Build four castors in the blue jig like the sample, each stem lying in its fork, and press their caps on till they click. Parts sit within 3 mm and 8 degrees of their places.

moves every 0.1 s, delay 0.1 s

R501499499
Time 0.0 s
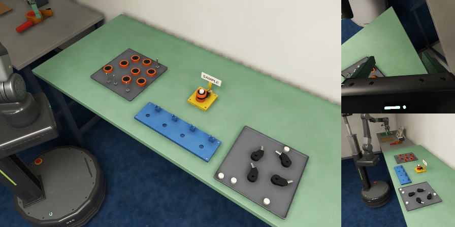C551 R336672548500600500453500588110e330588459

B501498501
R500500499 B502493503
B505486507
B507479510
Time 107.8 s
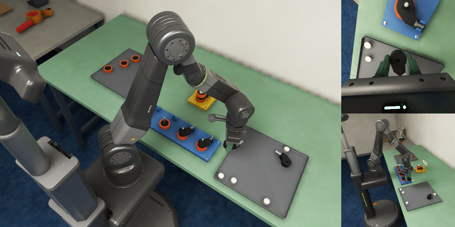C551 R557725393501600500510500599037e496594387

R454497527500493501500
R455497527500493500500
R455497527501492500500
R454497527501492501500
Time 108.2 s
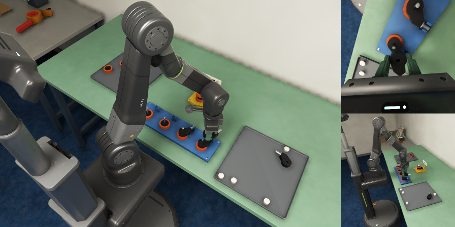C551 R540724403501600499500501600037e486591389

R454497527500492501500
R455497527500492500500
R455497527501493500500
R455498527501493501500
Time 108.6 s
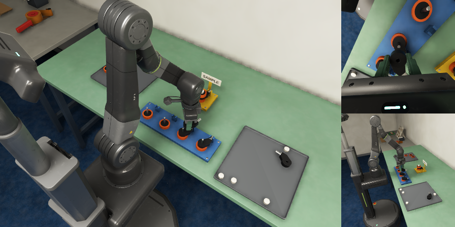C551 R517723416501600499487501599037e471588388

R458499525500493501500
R463502523500493501500
R473504517501495501500
R484506511
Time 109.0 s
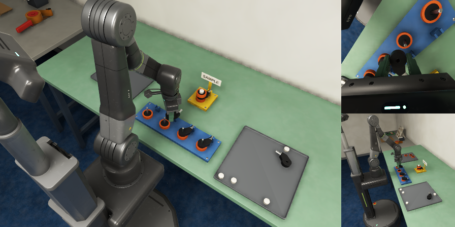C551 R499723426500600499476501597037e465587390

R493504505500499500500
hold
hold
hold
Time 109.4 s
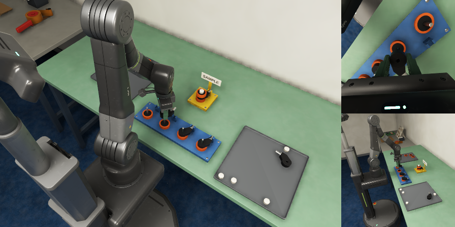C551 R496725428500600500475500597037e465588391

hold
hold
R501500500
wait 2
R500500499
hold
R500501500
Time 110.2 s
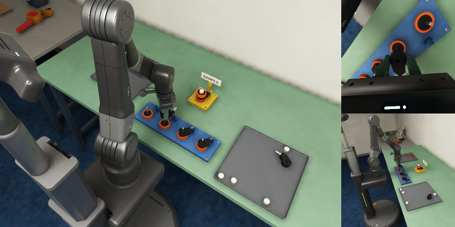C551 R497725428500600500475500597037e465588392

R500505500
R499509499
R499509499
R500508499
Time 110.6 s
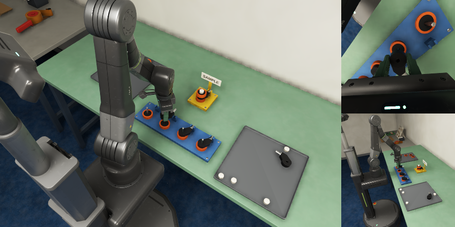C551 R496728428500600500475501597037e466589395

R500511500
R500515500
R500517500
R500516499
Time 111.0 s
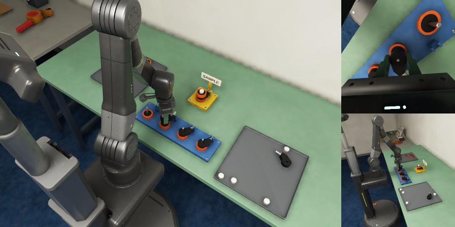C551 R497733428500600500475501597037e468590401

R500513499
R500510499
R500506499
hold
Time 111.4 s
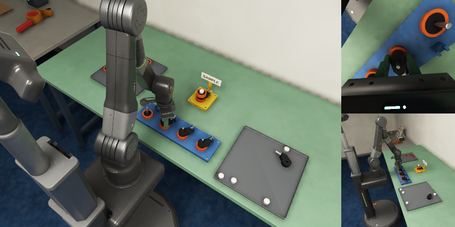C551 R497739428500600500475500597037e472593409

hold
R499500500500500500517
hold
hold
hold
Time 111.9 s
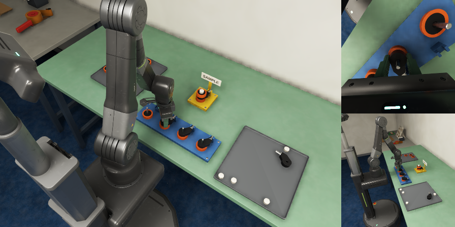C551 R496739428500600500475500597054e472594409

hold
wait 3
R500491500
R501480499
R505469497501498500500
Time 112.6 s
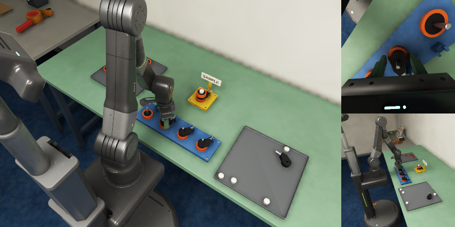C551 R497736428500600500475500597054e470591404

R512463495500495500503
R527473489500490500500
R543488484500486500500
R551497482500484500500
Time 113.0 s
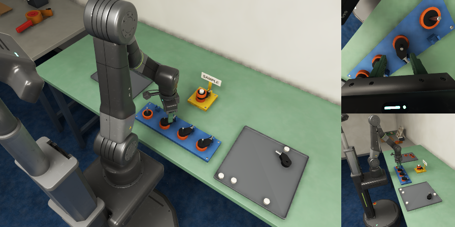C551 R505724425500600501464500593054e469588391

R552501481499483500500
R552503480499483500500
R552504480500483499500
R552504480500483499500
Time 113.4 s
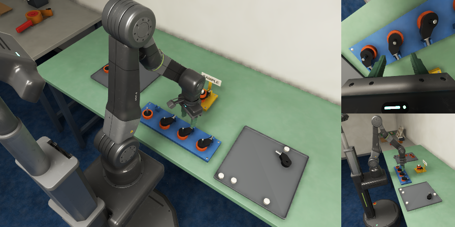C551 R528724417499600500442499581057e482591393

R552503480499484499500
R552503481499484499500
R551504481500483499500
R551504480500483499500
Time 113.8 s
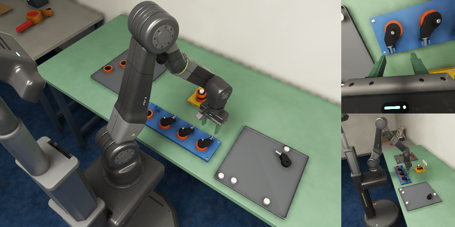C551 R551725408499600500423499564057e497596393

R551503480499483499500
R551503481499484499500
R551503481500484500500
R550502481500483500500
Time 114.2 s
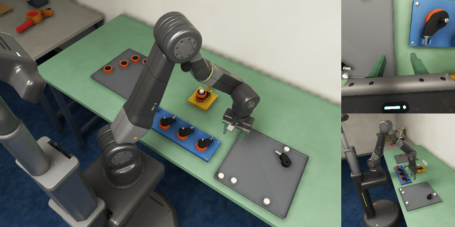C551 R574727400499600500410500543057e512603391

R550502481500483499500
R550502481500484499500
R550502481500484499500
R550502481500484499500
